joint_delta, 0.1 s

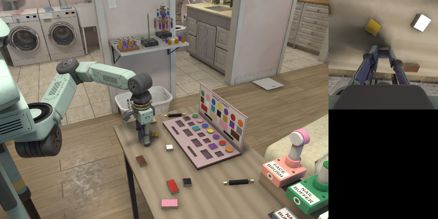R joints -58 104 77 127 71 91 115, 589 -53 875, -1 0 -100, -11 -99 0, 27. Torso joints 588. Base. Camera 202 -755 1492, 49 70 -52, 81 -59 -3

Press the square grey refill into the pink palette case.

R521515482471478515502487
